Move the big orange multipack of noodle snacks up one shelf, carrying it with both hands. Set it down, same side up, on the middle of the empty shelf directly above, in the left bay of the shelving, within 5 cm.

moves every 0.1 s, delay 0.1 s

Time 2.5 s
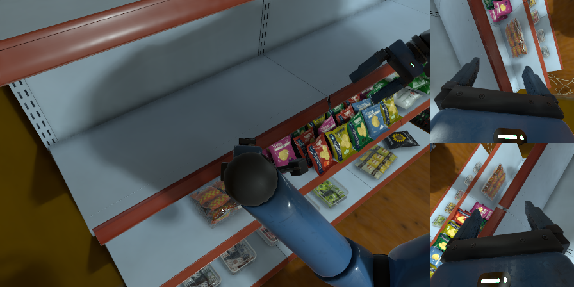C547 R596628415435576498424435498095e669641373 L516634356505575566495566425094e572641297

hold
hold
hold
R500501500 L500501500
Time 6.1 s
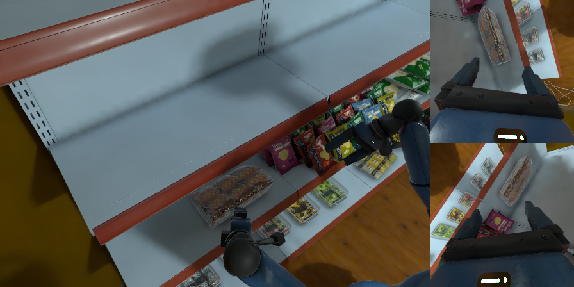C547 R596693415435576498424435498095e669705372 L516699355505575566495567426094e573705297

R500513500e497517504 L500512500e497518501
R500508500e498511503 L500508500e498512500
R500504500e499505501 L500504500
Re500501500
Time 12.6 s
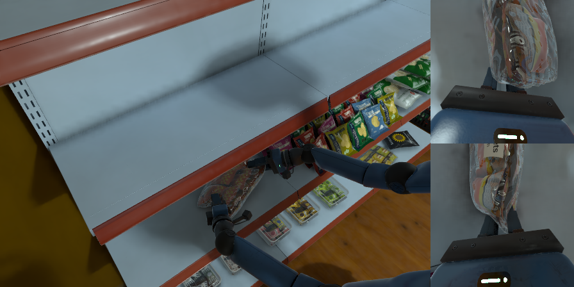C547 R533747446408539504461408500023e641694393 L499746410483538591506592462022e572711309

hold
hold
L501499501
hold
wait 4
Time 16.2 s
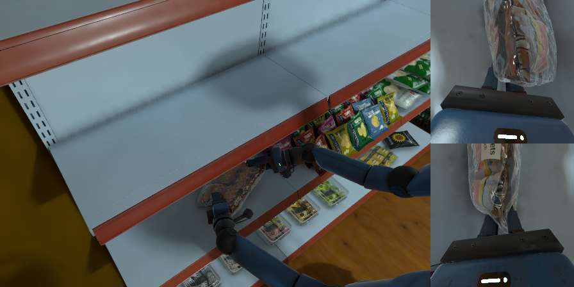C547 R533744445408538504462408501024e643696391 L500744410483538591506593463021e573711308

R502478490 L506479496
R502481491 L505482496
R501488493 L504489498
L502495500
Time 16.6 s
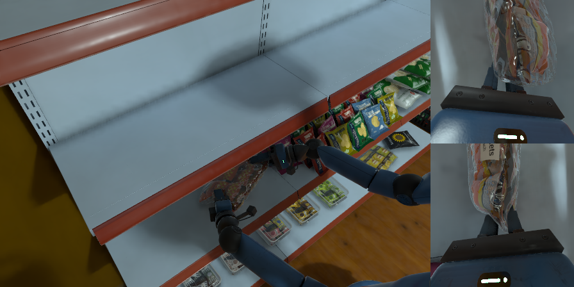C547 R534735443407538504462407501024e647701387 L502735407483538591506593463021e575712306

hold
hold
hold
hold
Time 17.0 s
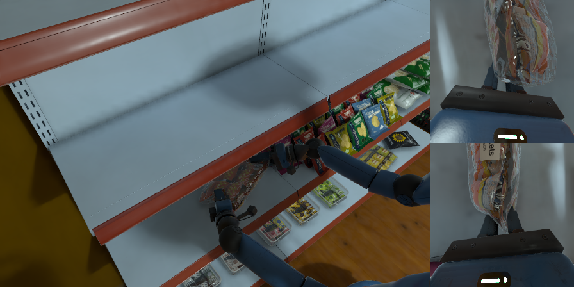C547 R535735442407538504462407501024e648701387 L502735407483538591507593463021e576712306

hold
hold
hold
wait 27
R503487490499501501500 L505488495501501499496
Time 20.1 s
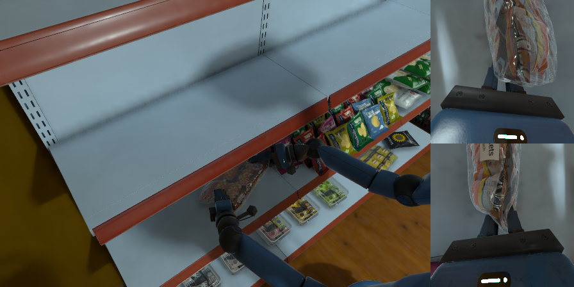C547 R535735442407538504462407501023e648701387 L502735407483538591507593463021e576712306

R508477481 L509478487501502499500
R515476469500502501500 L515477477501503500496
R520479460500503501500 L519481469501504500500
R523483456499503501500 L521485465501504499500
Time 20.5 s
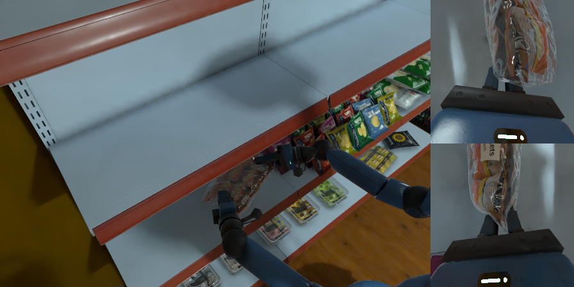C547 R539728436408538506462408502023e653706380 L505728401486538592506593463019e579714302

R523486455499503502500 L521487465501504499500
R523488455499504502500 L522489464501505499500
R523488455499504501500 L522489464500505500500
R523487454499503501500 L522489464500505500500
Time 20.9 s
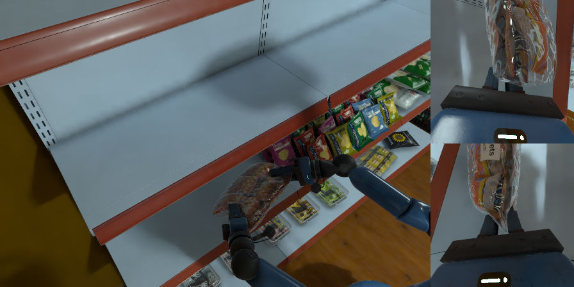C547 R551722415408538512462408505023e668714365 L515722383492537592504593463018e588716294

R523487454499503502500 L522489464501505499500
R523487455500504502500 L522489464501505499500
R523486455500504502500 L522488464501505499500
R522483456499503502500 L521486465501504499500
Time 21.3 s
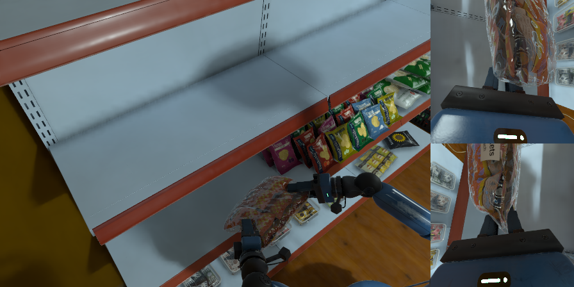C547 R562718396409538518463408507023e683717354 L524717367498537593501593463018e598717289

R522480457499503501500 L521483466500504500500
R521475459499503501500 L520477468500505500500
R519470463499503502500 L519472470501504499500
R515464470499502502500 L516467476501503499500
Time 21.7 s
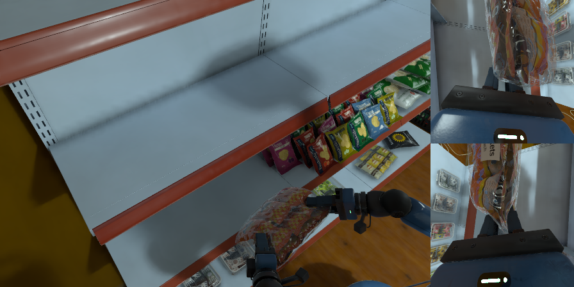C547 R572709379411538523463408509023e696716350 L532708351503537593499593463018e604717288

R510460477500502502500 L512464483500503499500
R506461485 L508464490
R502466491 L505469495
R500479496 L503481499
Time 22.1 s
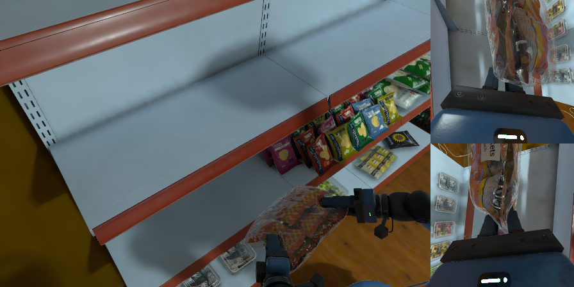C547 R576694370411538525463407510024e696716352 L536694344505538592498593462018e600717289

hold
R499496499
hold
hold
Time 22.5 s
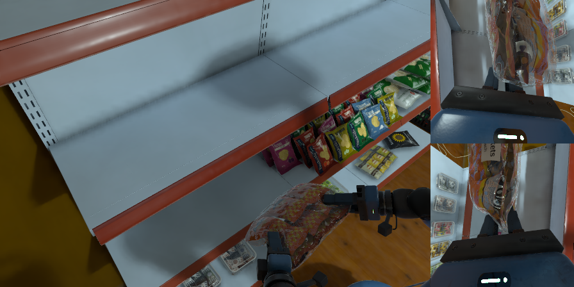C547 R576691370411538525463407510024e693716352 L537691344505538592498593462018e597717289

R499496499 L501498500
R499492499e500495500 L501495500e500495500
R499488499e500490500 L502491501e501490500
R500484499e501486500 L502487501e502486500
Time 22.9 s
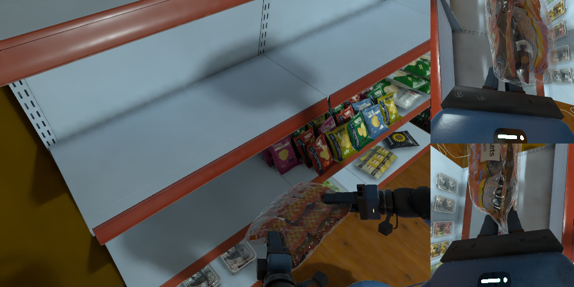C547 R576689370411538525463407510024e693716352 L536689344505538592498593462018e597716289

R500480499e501483500 L502483501e501483500
R499476499e499481500 L502479501e500480500
R499473499e496480500 L502475501e498480500
R499473499e496480500 L502475501e497480500
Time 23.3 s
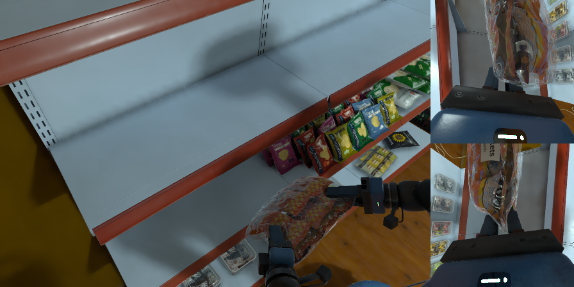C547 R576682370411538525463407510024e692709352 L537682344505538592498593462018e597709289

R499476499e499480500 L502478501e499480500
R499478499e500480500 L502481501e501480500
R499478499e500480500 L502481500e501480500
R499477498e500480500 L501479500e500480500
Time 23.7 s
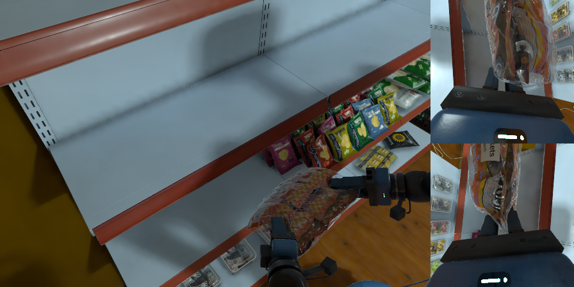C547 R576671370411538525463407510024e691700352 L537671344505538592498593462018e596700289

R499478498e501480500 L501480501e501480500
R499478499e500480500 L502480501e501480500
R499478499e500480500 L502480501e501480500
R500478499e501480500 L501481501e501480500
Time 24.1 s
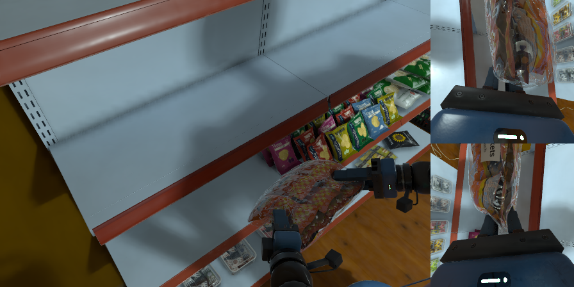C547 R576663370411538525463407510024e691691352 L537662344505538592498593462018e596691289

R500477499e500480500 L501480501e500480500
R499477499e500480500 L502479501e500480500
R499478499e500480500 L502480501e501480500
R499479499e501480500 L502481501e502480500
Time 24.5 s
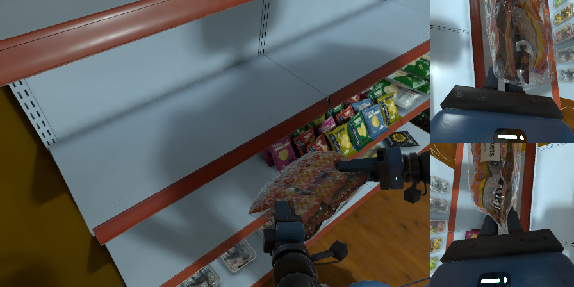C547 R576654370411538525463407510024e691682352 L537653344505538592498593462018e596683289

R499477499e500480500 L502480501e501480500
R499478499e500480500 L502480501e501480500
R499479499e501480500 L501481500e501480500
R499478499e500480500 L501480500e501480500
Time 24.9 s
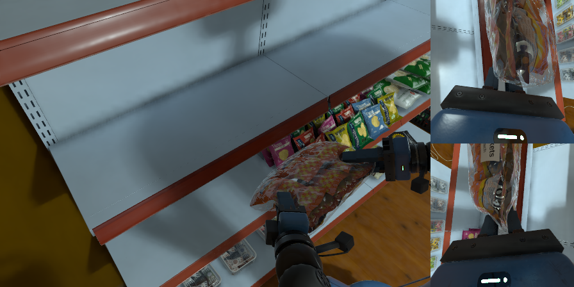C547 R576645370411538525463407510024e691674352 L537645344505538592498593462018e596674289

R499477499e499480500 L502479501e500480500
R499478499e501480500 L502481501e501480500
R500478499e500480500 L501480501e501480500
R500478499e500480500 L501480501e501480500
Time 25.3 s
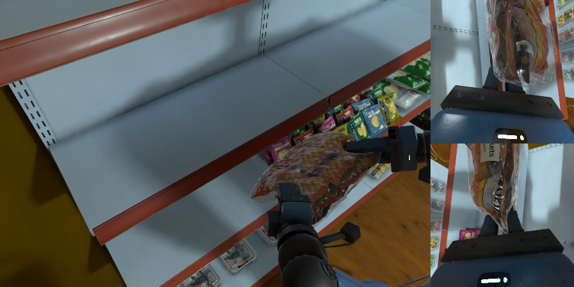C547 R576636370411538525463407510023e691665352 L537636344505538592498593462018e596665289

R499478499e500480500 L502480501e501480500
R499478499e500480500 L502481501e501480500
R499478499e500480500 L502480501e501480500
R499478499e500480500 L502480501e501480500
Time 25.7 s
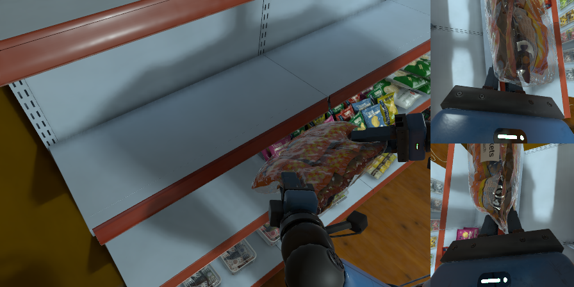C547 R576628370411538525463407510023e691656352 L537628344505538592498593462018e596656289

R499479498e501480500 L502481500e501480500
R500482498e503480500 L501484500e504480500
R500486499e505482500 L501488501e505482500
R499490499e503489500 L502493501e504489500
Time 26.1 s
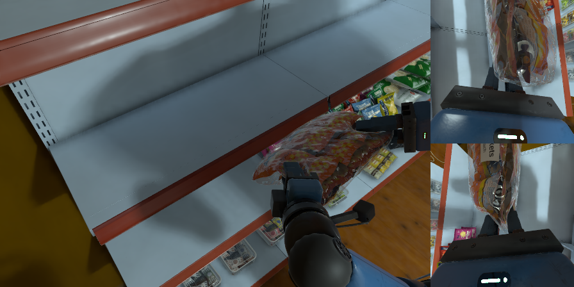C547 R576620370411538525463407510023e692648352 L536620344505538592498593462018e596648289

R499494499 L502497501
hold
hold
hold
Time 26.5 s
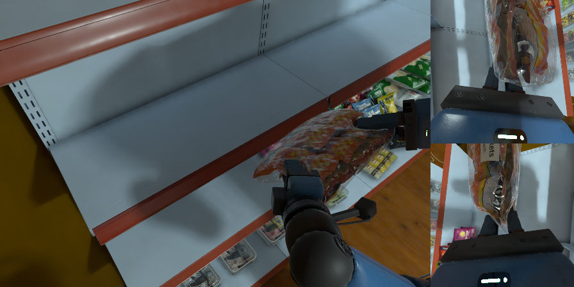C547 R576619370411538525463407510023e693645352 L537619344505538592498593462018e597645289

hold
hold
R487496508 L490498510
R473496518 L475498520
R462497525499500501500 L464499527
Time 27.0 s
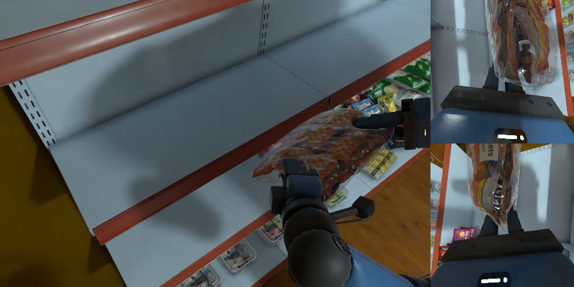C547 R575619371411538525464407510023e690645352 L535619346505538592498593462018e595645289

R456497529 L458500530
R454496530 L456500532501501500500
R455496530 L457498532
R457496530 L459497532
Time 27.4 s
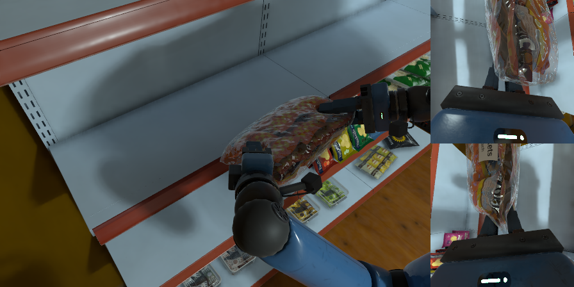C547 R557619383411539525463408510023e672644355 L517619358506538592498593463018e578643292

R458495529 L460497531
R458495529 L459498531
R456496529 L458498532
R455497529 L457498532
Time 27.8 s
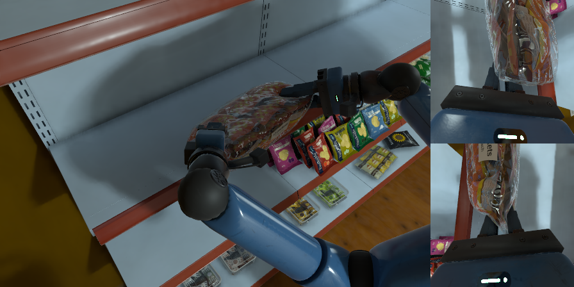C547 R538618397411538525463408510023e654639362 L498618371507537593497593463018e561637299

R456497529 L458499532
R461502527 L462504529
R466507523 L468510525
R476515515 L479517518
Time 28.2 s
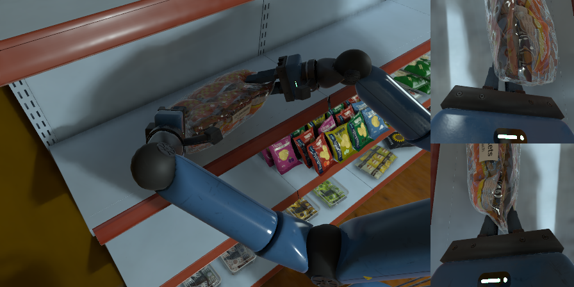C547 R521619408411538525463408510023e639631370 L481619383507537593498593463018e546627306

R486519508500501502500 L488521511
R494518502 L496520505
R498513499 L500515502
R499507498 L502509501
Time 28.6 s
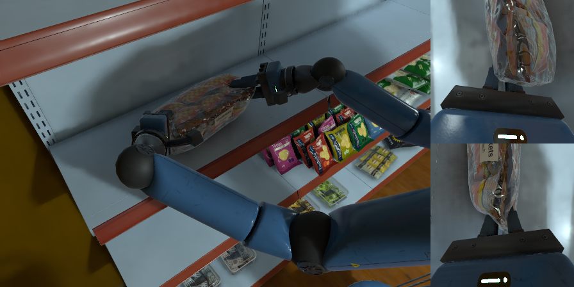C547 R512628415411538526463408511023e636628372 L472628389506537593498593463018e542623309

hold
hold
hold
R499497499499499501540 L501500501500501499540
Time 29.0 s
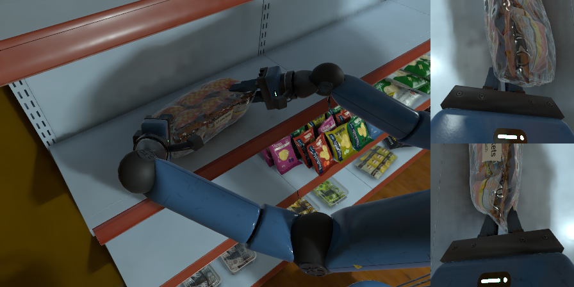C547 R512630415411538526464407511023e636628371 L472630389506537593497593463018e542623309

R500496499499499501540 L501498501500501499540
R501495500500500501540 L500497500500500500540
R501495500500500501540 L500496500500500500540
R501494500500500501540 L500496499500500499540
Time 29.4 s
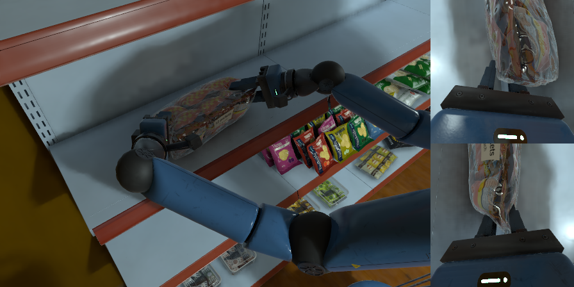C547 R512629415411538526464407510037e636628372 L471629389506537593497593463036e542623309

R502495501500500501540 L499497498500500499540
R503496501499500501536 L498498498500500500536
R504496502 L496497497
R512495507500503500500 L490496490500498500500
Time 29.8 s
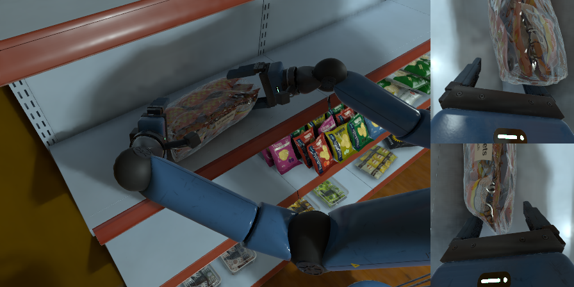C547 R513627416411537525464407511094e637628372 L470628389506537593498593463093e541622309

R522496512500506500500 L482496483500495500500
R532497516500508500500 L476496475500492500500
R538495516500509500500 L474495469500491500500
R541493504500508500500 L483493463500492500500
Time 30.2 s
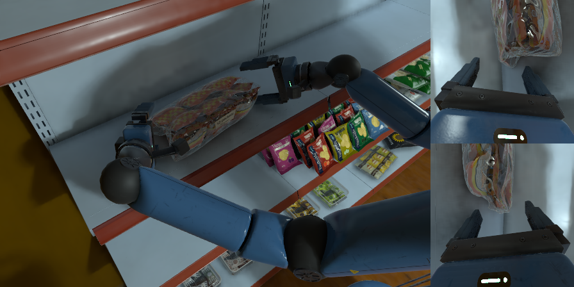C547 R524626422413537533465407514095e642632371 L462626380498537593501593463094e539621306

R541492490500507500500 L496492458500494500500
R536491477 L510492458
R531490468 L520490460500499500500
R528491464 L525490462
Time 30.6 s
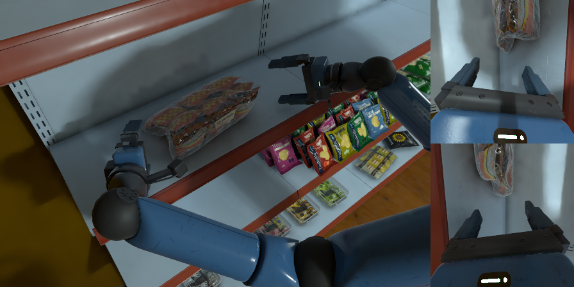C547 R539623418416537540467407517095e653638366 L461624364492537592504593463094e541625298

R526491464 L525491465
R523492467 L523492468
R521493471 L520494471
R517494476 L517495476
